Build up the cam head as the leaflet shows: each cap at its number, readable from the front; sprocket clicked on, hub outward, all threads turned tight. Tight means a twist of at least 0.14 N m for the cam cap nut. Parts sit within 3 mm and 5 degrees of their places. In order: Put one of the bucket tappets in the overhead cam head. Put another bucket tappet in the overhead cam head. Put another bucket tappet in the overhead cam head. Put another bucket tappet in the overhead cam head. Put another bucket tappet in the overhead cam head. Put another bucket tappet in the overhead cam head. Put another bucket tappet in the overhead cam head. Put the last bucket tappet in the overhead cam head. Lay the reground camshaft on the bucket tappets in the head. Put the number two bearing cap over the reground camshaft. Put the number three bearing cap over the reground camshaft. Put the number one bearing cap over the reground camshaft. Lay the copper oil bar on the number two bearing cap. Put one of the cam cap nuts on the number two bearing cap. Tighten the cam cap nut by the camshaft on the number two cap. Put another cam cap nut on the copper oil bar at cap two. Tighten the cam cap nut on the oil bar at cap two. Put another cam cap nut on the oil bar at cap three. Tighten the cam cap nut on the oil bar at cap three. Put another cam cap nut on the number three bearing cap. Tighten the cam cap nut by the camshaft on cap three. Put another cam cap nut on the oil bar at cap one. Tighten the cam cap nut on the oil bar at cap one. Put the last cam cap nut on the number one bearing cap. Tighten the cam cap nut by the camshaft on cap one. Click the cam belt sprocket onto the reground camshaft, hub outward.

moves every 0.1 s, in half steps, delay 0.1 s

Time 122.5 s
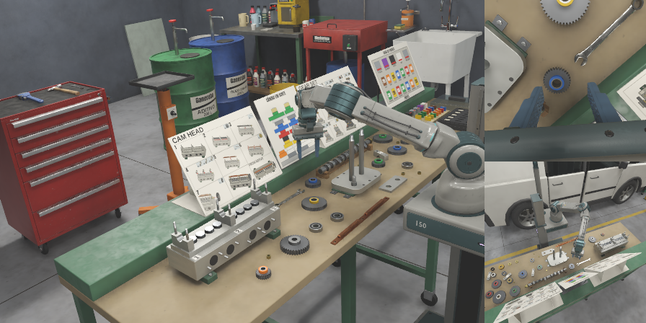C524 R550695695500600500401500485056e566614612

R587526604500466500500e534526596
R587528604502466500504e540530597
R587528604502466500500e548532598
R585528604500466500500e558536599
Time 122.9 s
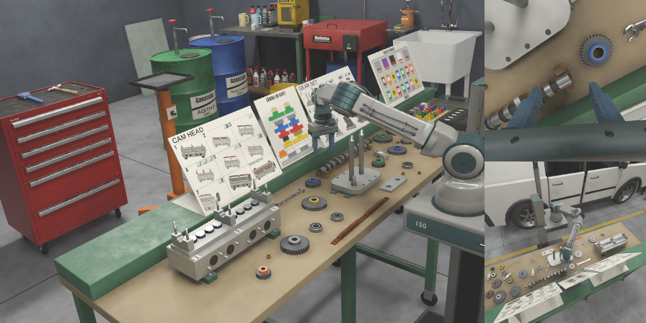C524 R568701717500600500408500462060e574620633

R585528604500466500500e566540598
R585528604502466500503e574546596
R586526602502466500500e582554593
R582526597500466500500e595564591
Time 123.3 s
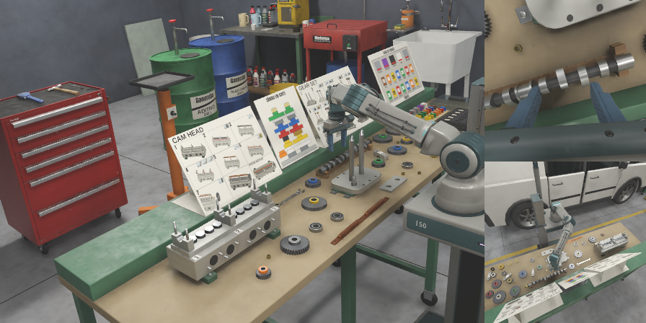C524 R585706739501600500420500440063e589630653

R568522580500472500500
R548516557502482502500
R523508529502490502500
hold
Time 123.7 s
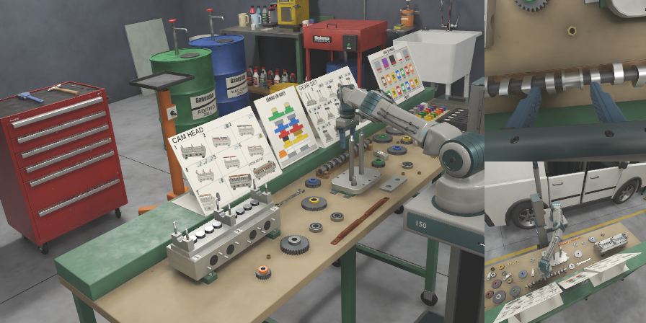C524 R596710752500600500430500429063e605640665

hold
hold
R500498500
hold
hold
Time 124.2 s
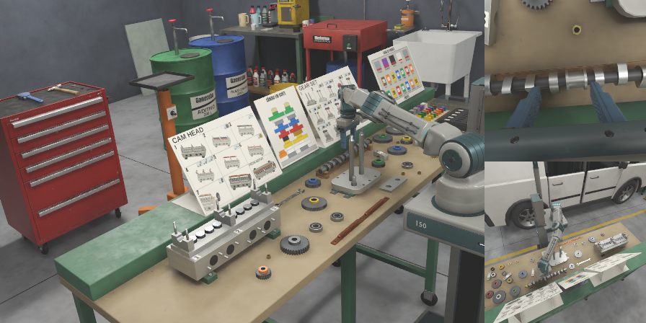C524 R596710752500600500430500428063e605640665

R498498500
hold
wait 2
R496514500
R494526501
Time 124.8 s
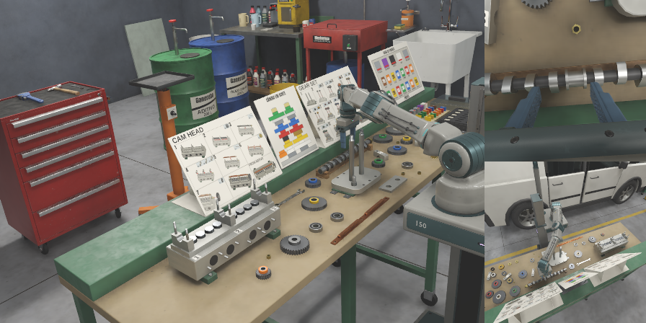C524 R596710752500600500430500429063e605641665

R494530501
R498524502
R500520500
R500518500
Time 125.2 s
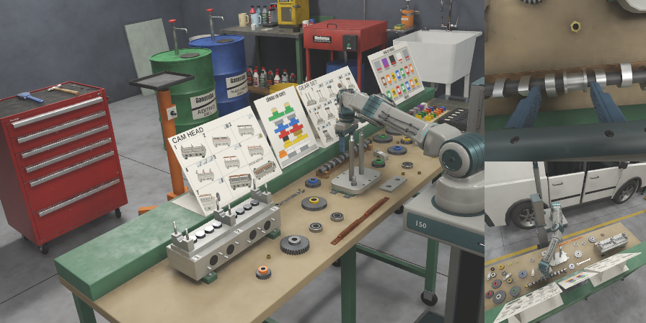C524 R595716752500600500430500429063e605644666

R500516500
R500514500
R500508500
hold
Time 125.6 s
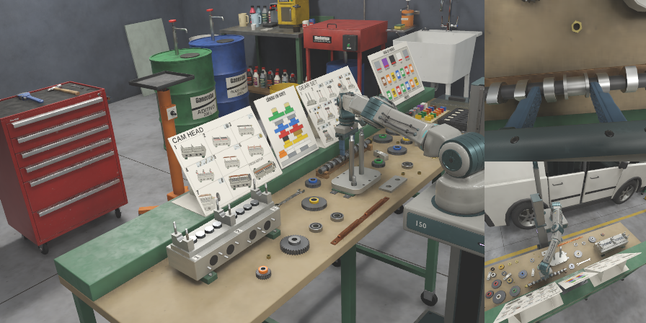C524 R595719752500600500430500429062e605645666

hold
R500500500500500500460
R500500500500500500460
R502500500500500500460
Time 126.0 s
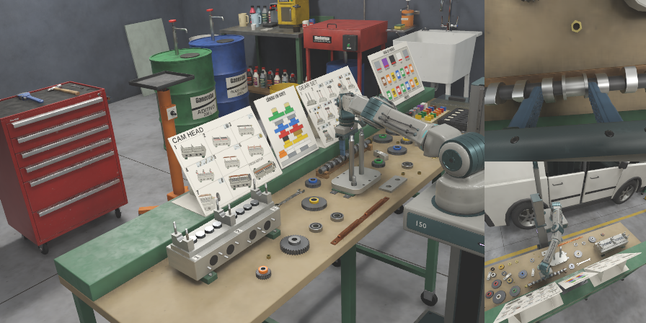C524 R595719752500600500430500429058e605645666

R502500500500500500490
R500500500500500500490
R500500500500500500490
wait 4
R502502498
hold
hold
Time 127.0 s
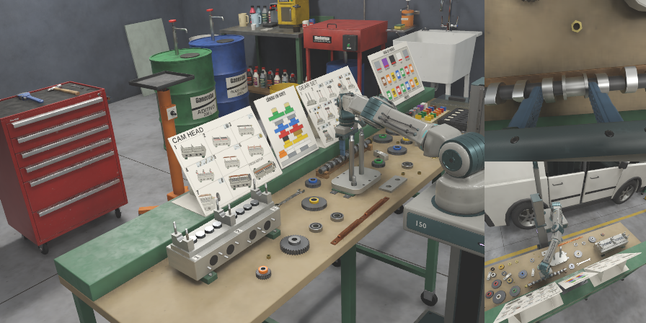C524 R595719752500600500430500429058e605645666

R500476498
R498448496
R491414489
R480398478
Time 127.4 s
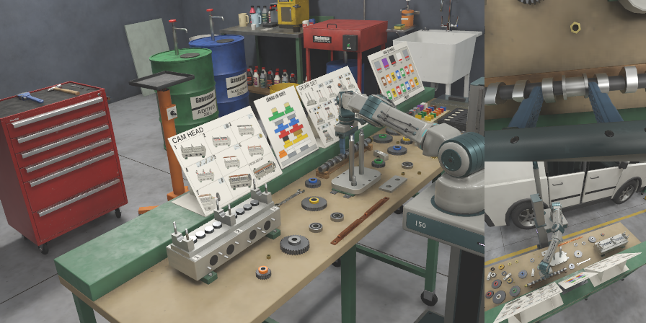C524 R594712751500600499430500429058e603640665

R463402456e446430456
R448422440e430432438
R439436427e429434430
R438442423e437438429
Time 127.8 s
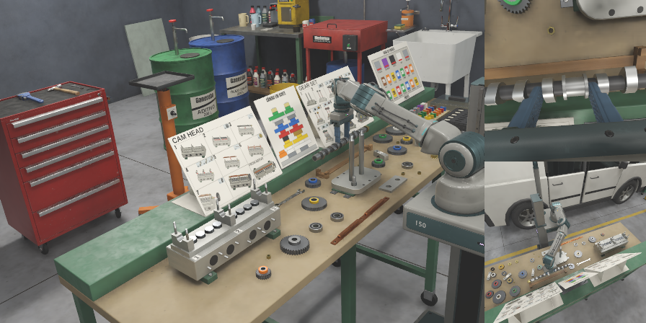C524 R585698740500600500430500429058e591627653

R440444423e447442428
R440444425e455444429
R440444423
R438442425
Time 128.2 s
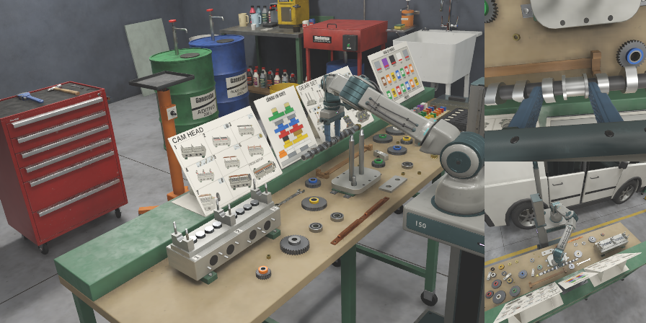C524 R572689724501600500430500429058e580616638

R438444423
R440446423
R440446423
R440444425e479470433
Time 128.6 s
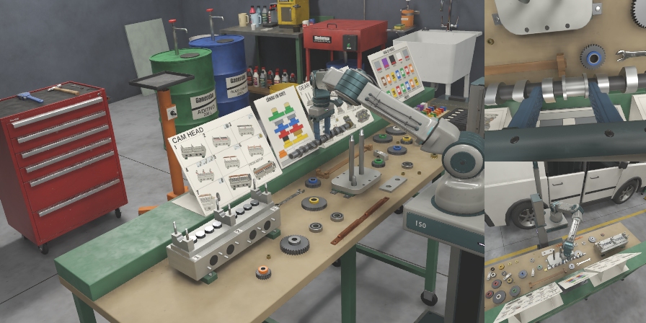C524 R560680709501600500430501429058e575607623

R440444425e481476434
R441448427e487476438
R452456439e495476451
R466464456e497482468
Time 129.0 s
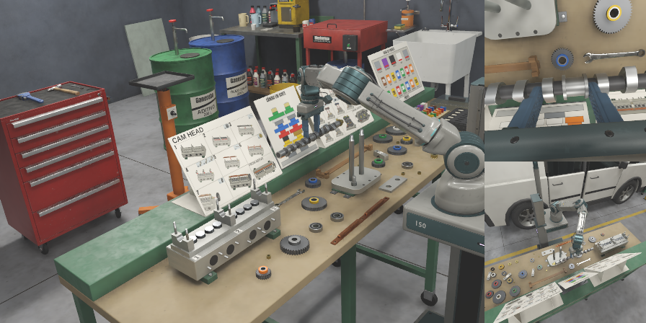C524 R548672694501600500430500429058e572603610

R484476478e502490484
Re502494496
hold
hold
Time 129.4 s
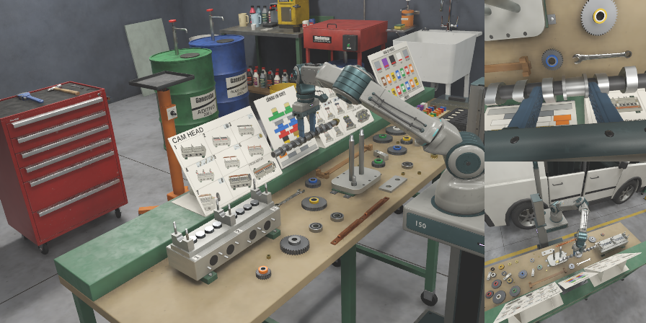C524 R545670692500600500430500428058e572602608

hold
hold
R502486496
hold
hold
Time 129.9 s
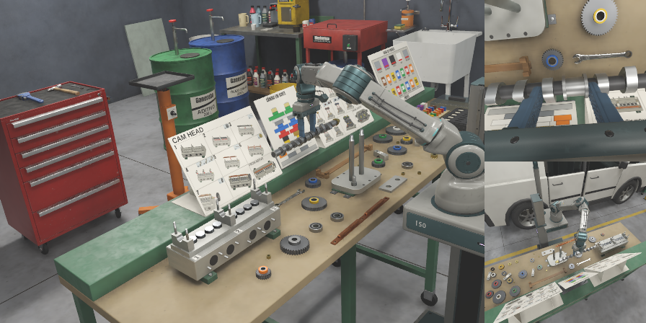C524 R546670691500600500430500428058e572601608

hold
hold
B504500500
B516500501
B533500502
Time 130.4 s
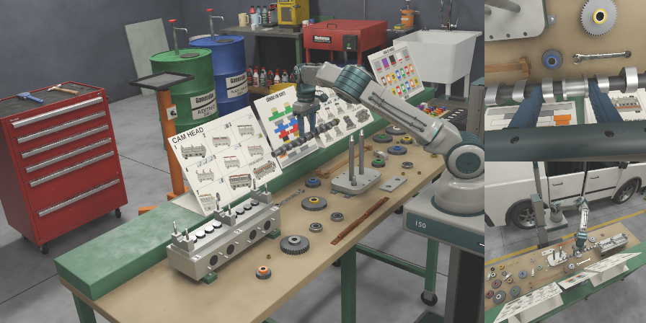C524 R545670690500600500430500428058e570601606

B546500503
B550500504
B544500504
B531500502
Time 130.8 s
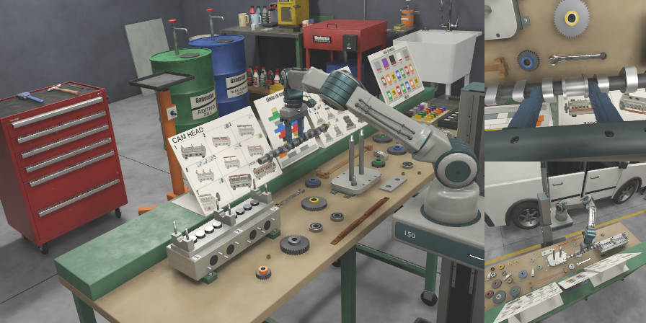C524 R529670675500600500431500428058e556601592

B515500500
hold
hold
hold
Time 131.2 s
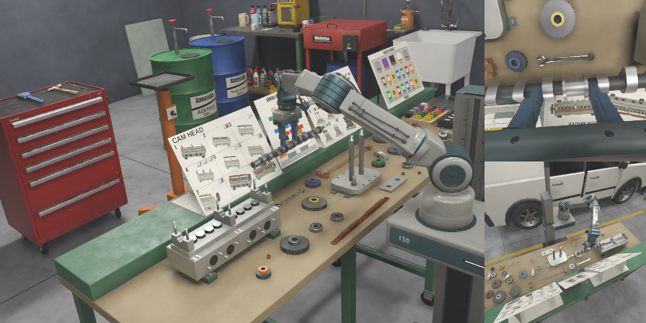C524 R527670673500600500431500428058e554601589

hold
hold
hold
R484488476
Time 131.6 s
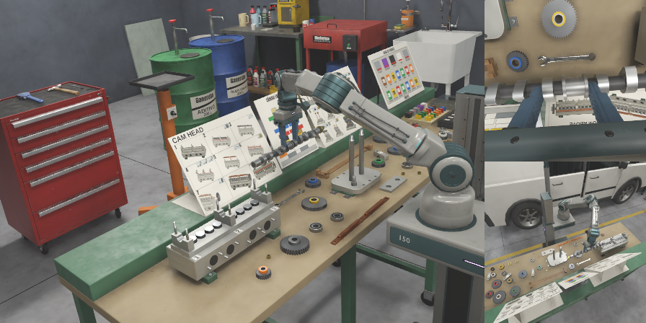C524 R527670673500600500431500428058e554601590

R463488450
R442488423
R435490415e486498440
R433490412
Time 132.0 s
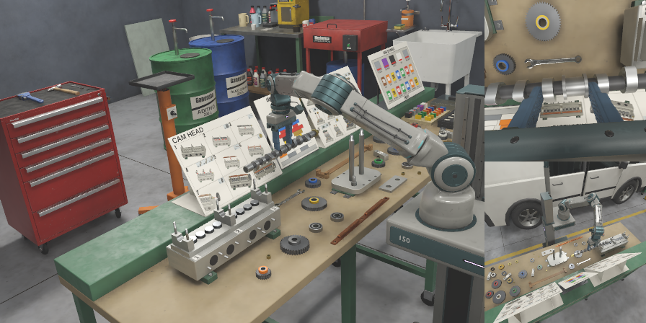C524 R517670660500600500430500428058e551601580

R433490412
R433488412
R433488412
R431488410500500502500e488512446
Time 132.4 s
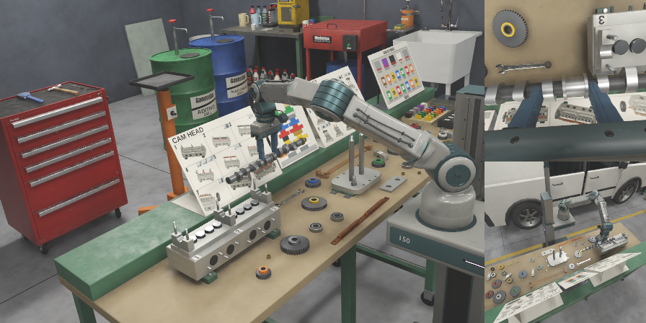C524 R502670642500600500430500428058e550601568

R431490410e487516450
R433490410e490514459
R433490412e494512465
R435490413e491514469
